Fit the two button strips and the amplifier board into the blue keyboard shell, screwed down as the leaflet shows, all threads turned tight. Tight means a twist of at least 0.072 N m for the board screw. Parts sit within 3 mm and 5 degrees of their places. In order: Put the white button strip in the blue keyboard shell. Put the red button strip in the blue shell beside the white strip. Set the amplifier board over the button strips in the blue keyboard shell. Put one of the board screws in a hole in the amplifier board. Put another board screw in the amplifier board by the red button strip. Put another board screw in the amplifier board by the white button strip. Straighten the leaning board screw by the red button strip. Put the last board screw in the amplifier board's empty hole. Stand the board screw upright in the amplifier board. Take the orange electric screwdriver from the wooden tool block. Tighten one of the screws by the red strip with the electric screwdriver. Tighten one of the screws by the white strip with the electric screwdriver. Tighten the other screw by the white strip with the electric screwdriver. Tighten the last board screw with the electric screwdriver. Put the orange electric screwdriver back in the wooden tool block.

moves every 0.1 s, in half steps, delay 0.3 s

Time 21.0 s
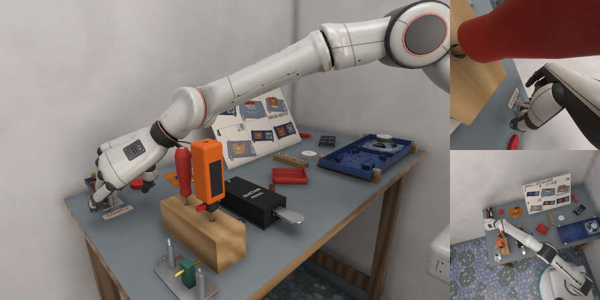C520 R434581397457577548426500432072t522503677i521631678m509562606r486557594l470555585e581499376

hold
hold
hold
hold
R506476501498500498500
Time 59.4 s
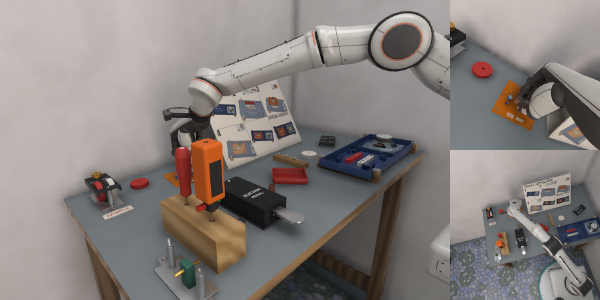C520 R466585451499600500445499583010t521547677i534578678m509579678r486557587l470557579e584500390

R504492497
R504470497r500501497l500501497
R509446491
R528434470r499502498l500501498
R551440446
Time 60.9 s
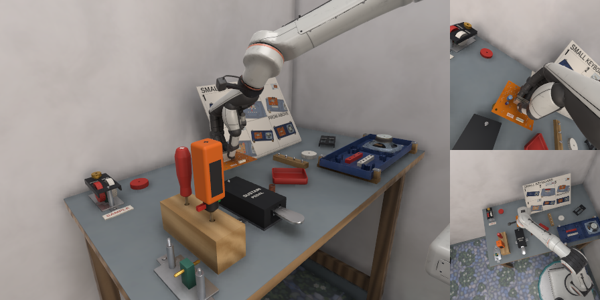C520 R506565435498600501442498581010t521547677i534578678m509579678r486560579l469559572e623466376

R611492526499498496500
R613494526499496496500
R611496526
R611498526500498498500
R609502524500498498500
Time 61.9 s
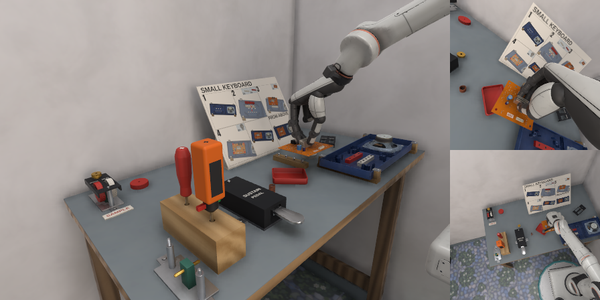C520 R565564449499600501438499578010t521547677i534578678m509579678r486561580l469559572e659461359

R590510521500498498500
R588510521
R590512521499498496500
R582512520499496496500
R565516515t505526491i496485494
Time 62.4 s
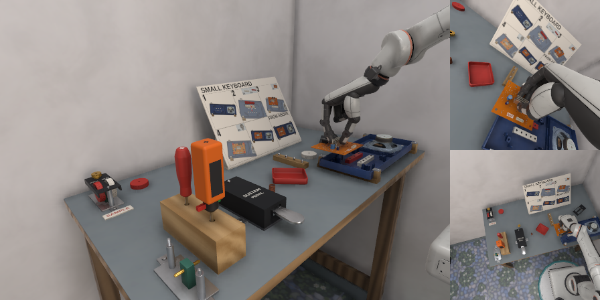C520 R593567456498600500436498577010t521547677i534578678m509579678r486561580l469559572e661462349

R544518510
R523518505
R506514501
R500514500
R500512500
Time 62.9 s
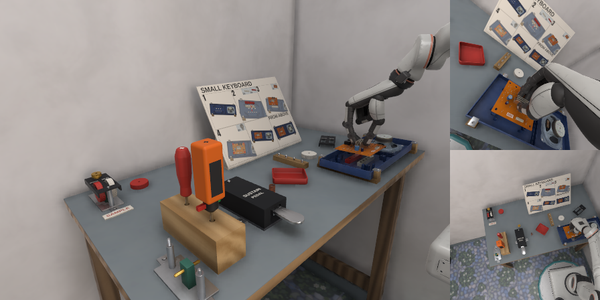C520 R608571459499600500434499575010t522547677i533578678m509579678r486561580l469559572e658462349

hold
hold
hold
hold
R500500500
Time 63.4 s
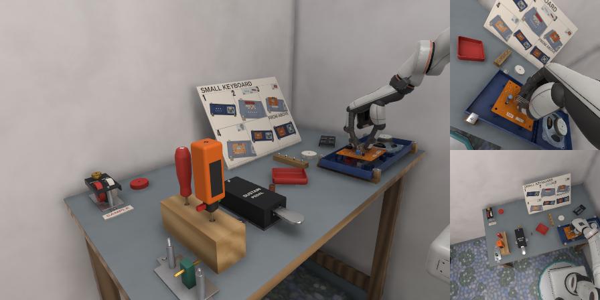C520 R608574459500600500434500575010t522547677i533578678m509579678r486561580l469559572e657461350

R498500500
hold
R498500500
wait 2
R502506500
R502514500
R502514500
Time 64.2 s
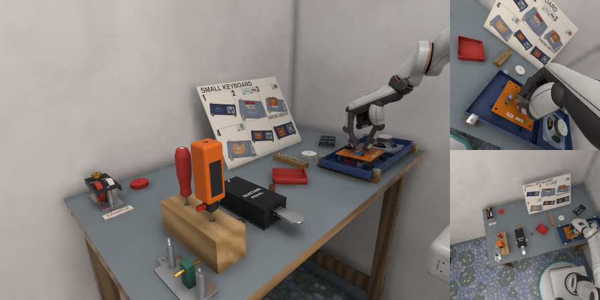C520 R607574459500600500434500575010t522547677i533578678m509579678r486561580l469559572e657461351

R500510502
R500508502
R500508500
hold
hold
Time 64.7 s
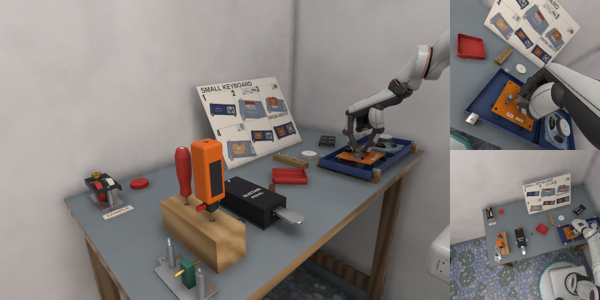C520 R608577460500600500434500575010t522547677i533578678m509579678r486561580l469559572e657461353

hold
Rm499491496
Rt503520494i498488496m500493497
Rt501507498i499496499m500497499
Rt500499500i500501500m500501500
Rt500499500
Rt500499500i500502500m500502500
Rt500498500i500502500m500502500
Rt500495500i500508500m500508500r500499502l500499502
Rt500493500i500511500m500510500r500500505
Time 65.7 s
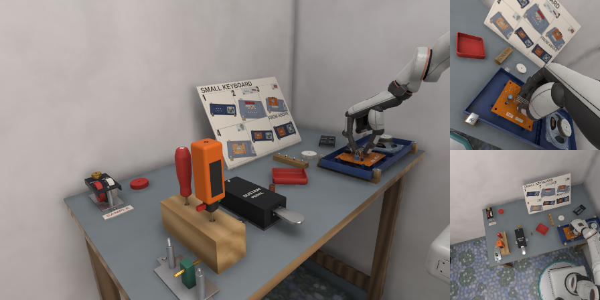C520 R607578460500600500434500575015t521545677i533581679m509581678r486561580l469559572e657461353

R502500500t500496500r500498505l501497507
Rt500501500i500504500r500497509l501498504
Rl501498507
Rr500499507l501499506
Rr500500503
Rr500500503
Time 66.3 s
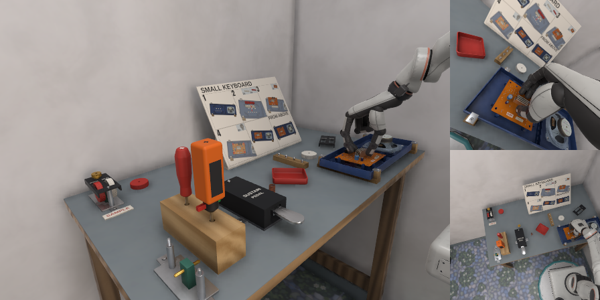C520 R608578460500600500434500575030t521540677i533592678m509591678r486558588l469556578e657461353

Rr500500501l500500501
Rl500500501
Rm500501501
R500496500
R500482500
R500470500m500501500
R500476500
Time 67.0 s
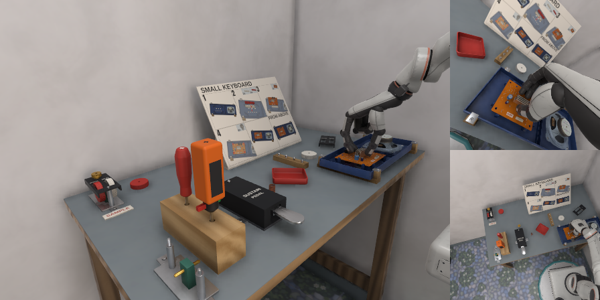C520 R608578460500600500434500575029t521541677i533592678m509591678r486557594l470555584e657461353

R500490500
Rm500499500
hold
hold
Rt500494501i500508502m500495496
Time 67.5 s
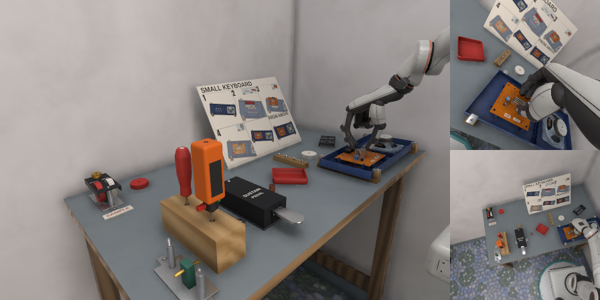C520 R608574460500600500434500575029t521541677i533592678m509592678r486557594l470555584e657461350

Rt499477503i497527504m498479479
Rt499458501i494540501m499474455
Rt501454498i491544496m500478442
Rt501466495i492530494m502492457
Ri494515496m501497479
Rm501499492
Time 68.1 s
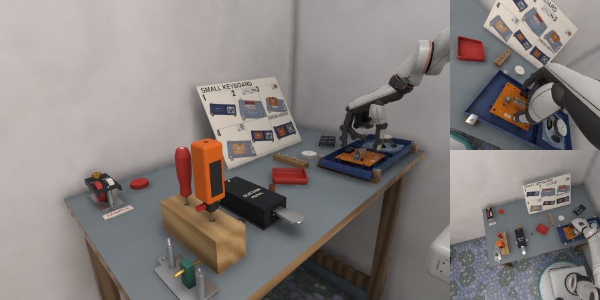C520 R608574460500600500434500575075t521501679i527633680m508563631r486557594l470555584e657461350

Rm500501494
Rt500506502i500492502
R496484501500498502500t500512502i500489502
R492464499500492502500t500516501i500487501
R484466500500484500500i500488500
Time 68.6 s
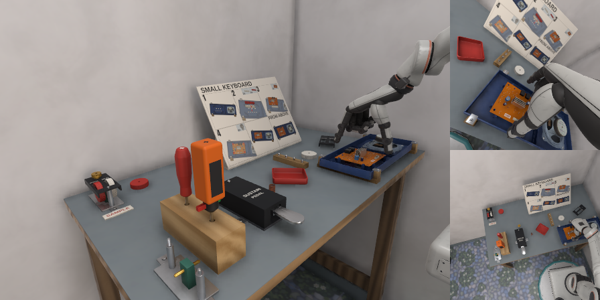C520 R608574460500600500434500575097t521486675i522646677m509562606r486557594l470555584e657461350

R474482500500478500500t500508499i500489499
R470496500500474500500t500510500i500488500
R470496500500474500500t500513500i500487500
R470496500498474502500t500512500i500486497
R470494500498474502500t500510500i499488492
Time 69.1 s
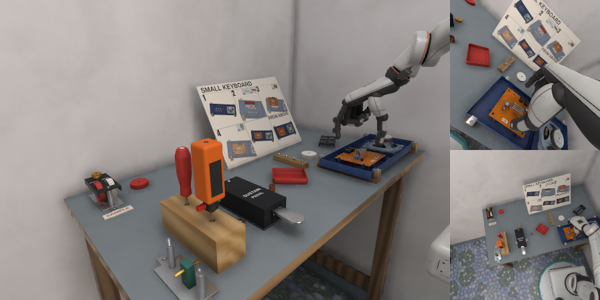C520 R601568460500600501421499562064t521508677i522623678m509562606r486557594l470555584e657461352

R472494500500474502500t500509495i501488483
R472496500500474502500t500510488i502489482
R470496500500476502500t501509484i502490488
R470496500498476500500t500504491i501490496
R471498498498474500500t501505489i501490499
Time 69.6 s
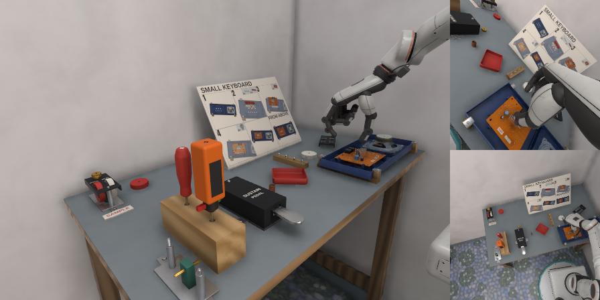C520 R594566459500600501410499543036t522524671i523602661m509562606r486557594l470555584e655460361

R472498500500474502500t502509493i501493500
R472498500500476502500t502511494i501494499
R472500500498476502500t501509498i500495500
R469500498498474502500t500506500
R469500498500474500500t500508500i500498500
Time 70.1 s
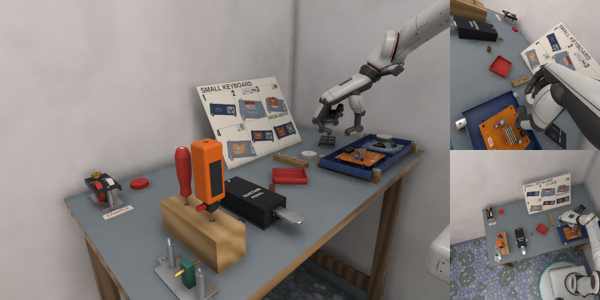C520 R585566460500600501402500520018t524537655i525590657m509562605r486557594l470555584e652460370

R472502500500474500500t501501499i501496498m500500499r500500499l501500499
R472502500498474502500t500498500i500499500m500500501r500500501l501500500
R472502500498476502500t500502500m500500501
R471504498500476500500t501506498i501495498m500500499r500500499l500500499
R471504498500474500500t500502500i500501500m500501500r499500500l500500501
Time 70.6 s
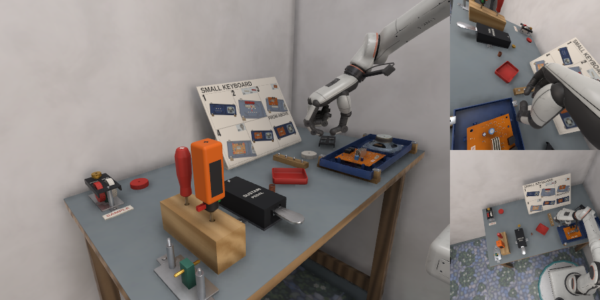C520 R577566459499600500400499494009t524543654i526585656m509562605r486557593l470555584e647462380

R471504498498474502500t500501500i500501500
R472504500498476502500i499503501m500500501r500500501l500500501
R472504500500476500500
R469504498500474500500
R471506498500474502500
